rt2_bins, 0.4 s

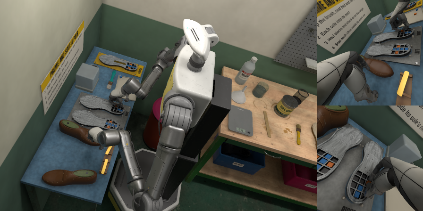R 371 -162 28, -20 0 -98, 97 -12 -20, 0, tips 18 41 123, 19 64 124, 7 48 71, -11 45 64. L 393 173 103, -1 0 -100, -77 64 1, 45, tips 12 -9 132, 16 -93 134, 7 -47 80, -11 -43 71. Base. Camera 231 931 1439, -7 -64 -76, -95 -18 24

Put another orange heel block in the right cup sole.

0 125 128 123 128 90 128 255 128 128 128 128 128 128 128 128 128 128 128 128 128 128 128 128 128 128 145 128 128 128 128 128 128 128 128 128 128 128 128 128 128 128
